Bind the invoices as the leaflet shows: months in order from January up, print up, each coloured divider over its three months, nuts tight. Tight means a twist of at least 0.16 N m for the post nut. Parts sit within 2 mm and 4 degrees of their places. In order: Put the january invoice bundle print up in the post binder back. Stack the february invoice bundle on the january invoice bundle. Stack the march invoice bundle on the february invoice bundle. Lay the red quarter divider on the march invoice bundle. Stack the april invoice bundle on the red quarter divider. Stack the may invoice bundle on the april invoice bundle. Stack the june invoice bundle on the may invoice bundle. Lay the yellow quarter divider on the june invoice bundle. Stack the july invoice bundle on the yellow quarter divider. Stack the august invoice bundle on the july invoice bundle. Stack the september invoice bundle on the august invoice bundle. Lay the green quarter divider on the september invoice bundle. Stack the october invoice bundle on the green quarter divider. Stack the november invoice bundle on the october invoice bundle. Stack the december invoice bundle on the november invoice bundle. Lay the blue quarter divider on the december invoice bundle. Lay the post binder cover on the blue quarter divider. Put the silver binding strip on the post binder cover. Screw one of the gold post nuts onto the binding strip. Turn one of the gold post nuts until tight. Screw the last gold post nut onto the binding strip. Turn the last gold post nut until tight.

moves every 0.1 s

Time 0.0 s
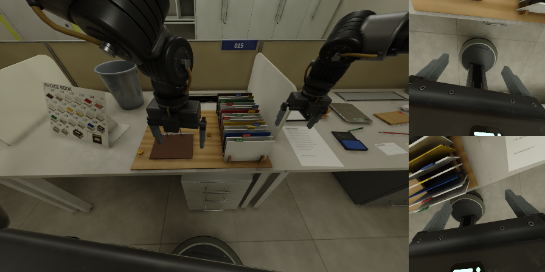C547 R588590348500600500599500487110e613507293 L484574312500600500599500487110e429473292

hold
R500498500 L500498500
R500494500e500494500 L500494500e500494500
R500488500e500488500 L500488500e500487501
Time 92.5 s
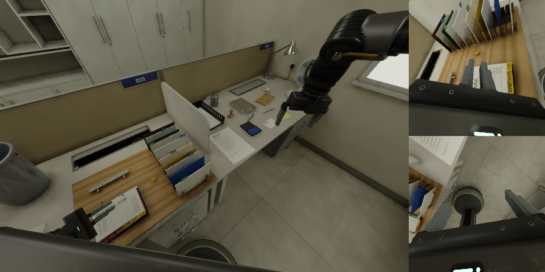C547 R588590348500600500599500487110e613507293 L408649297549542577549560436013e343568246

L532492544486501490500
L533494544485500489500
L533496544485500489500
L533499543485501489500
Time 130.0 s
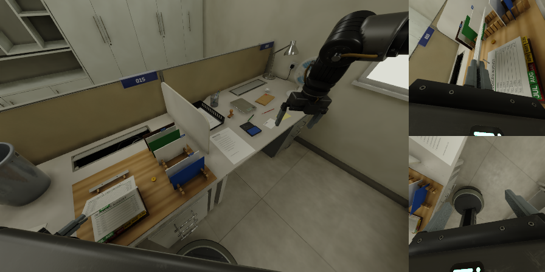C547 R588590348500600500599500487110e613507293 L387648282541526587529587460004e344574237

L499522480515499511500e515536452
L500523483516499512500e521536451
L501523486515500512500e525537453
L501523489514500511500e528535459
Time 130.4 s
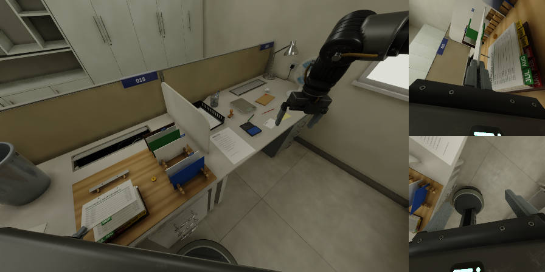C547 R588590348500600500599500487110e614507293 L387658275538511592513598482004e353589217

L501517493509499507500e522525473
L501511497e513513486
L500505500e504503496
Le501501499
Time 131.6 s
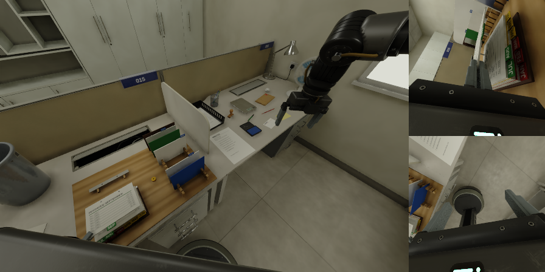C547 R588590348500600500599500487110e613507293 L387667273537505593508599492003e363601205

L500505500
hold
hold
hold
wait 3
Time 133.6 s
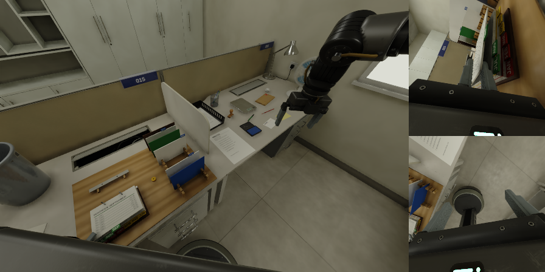C547 R588590348500600500599500487110e613507293 L387675273537507593508599490016e368607204

hold
hold
L498500494
L494500484e508500485
L491496478498500499500e504492482
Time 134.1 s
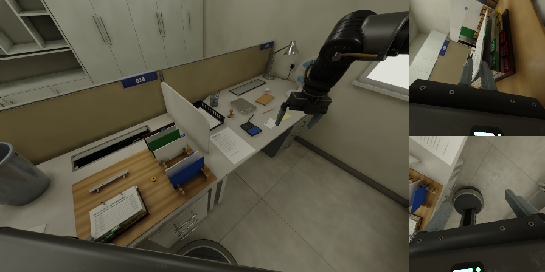C547 R588590348500600500599500487110e614507292 L386675269537507593509599489016e369607201

L492489478495500496500
L494481489492500493500
L497476505488500491500
L500473521485500489497e458453534
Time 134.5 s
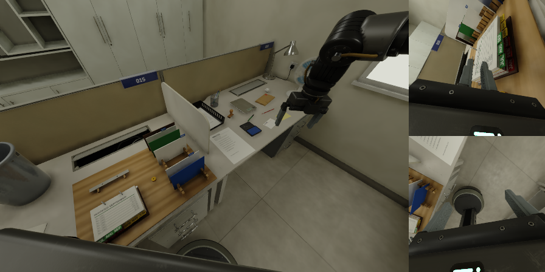C547 R588590348500600500599500487110e613507293 L383667268538516591519595475016e361594201

L504474533485500488500e461457546
L506477541485500489500e466463557
L508479545486501489500e472467568
L508481547487501490500e481473568
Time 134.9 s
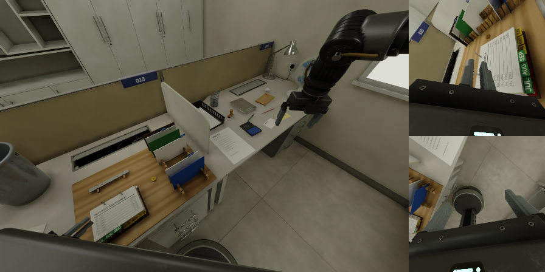C547 R588590348500600500599500487110e613507293 L386657285542529586534582455013e346577225

L507484550488500491500e488473561
L508486551488500492500
L508488549489500492500
L509489550489500492500
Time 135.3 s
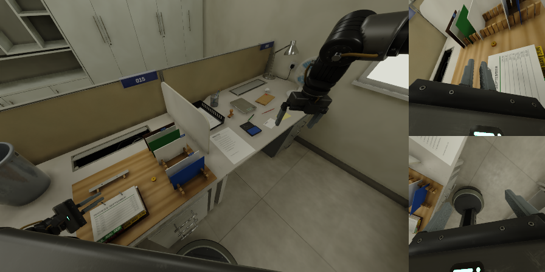C547 R588590348500600500599500487110e613507293 L390651307546538580544568442013e343566248

L510491551489500492500
L510492551489500492500
L510493550489500492500
L511495550489501492500
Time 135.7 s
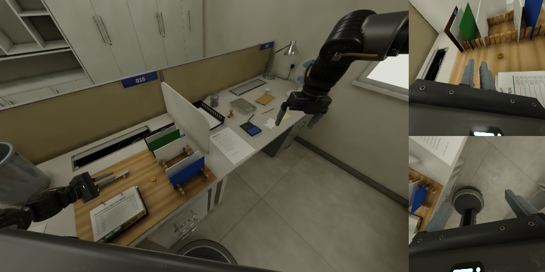C547 R588590348500600500599500487110e613507293 L395648330552544573552552432013e343560256

L512496551489500492500
L512496551489500492500
L512498550488500492500
L514500551487500492500
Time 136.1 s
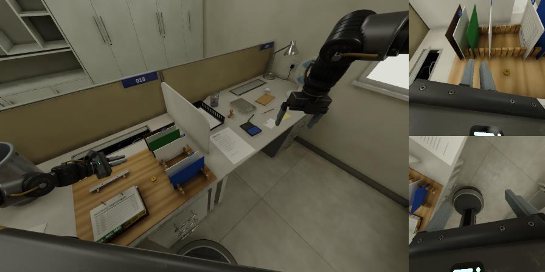C547 R588590348500600500599500487110e613507293 L400647352557549566558533425013e345574255

L516502549486500491500
L519504547485501490500
L520506544485501490500
L523509538487500491500
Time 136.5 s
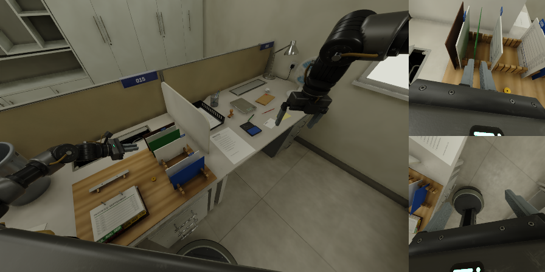C547 R588590348500600500599500487110e613507293 L408649372566552554560507420013e355593271

L524512530492500495500
L523514523496500498500
L520514517498500499500
L517514513
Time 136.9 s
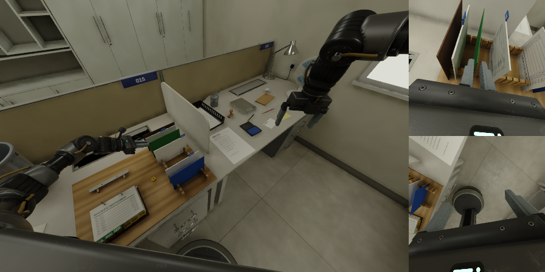C547 R588590348500600500599500487110e613507293 L418655381568553551560500420013e366600285

L514512511
L510507507
L505503503
hold
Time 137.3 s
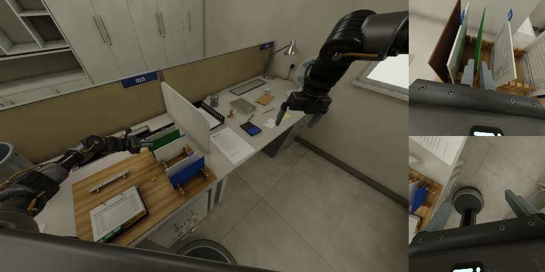C547 R588590348500600500599500487110e613507293 L421658384568553551560500420013e370602288

hold
L499499500500500500487
hold
L500500500
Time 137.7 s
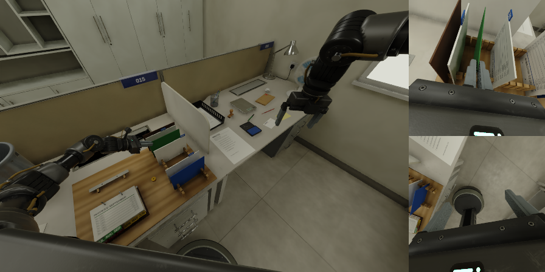C547 R588590348500600500599500487110e613507293 L421658384568553551560500420002e370602289

hold
hold
hold
L499499499
L493492495
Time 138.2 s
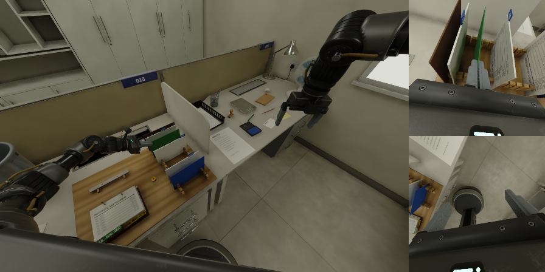C547 R588590348500600500599500487110e613507293 L421658384568553551560500420001e370602288

L486483489
L479475483
L474471479
L469469476
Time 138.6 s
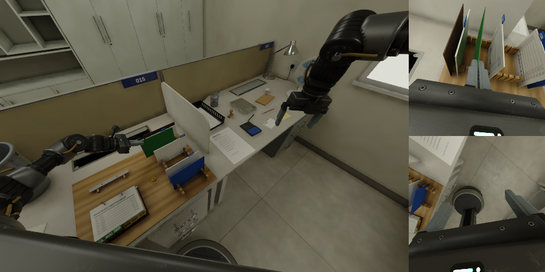C547 R588590348500600500599500487110e613507293 L411647376568553551560500420001e362596281

L466469474
L463472472
L460477470e475460471
L459484469e479459471
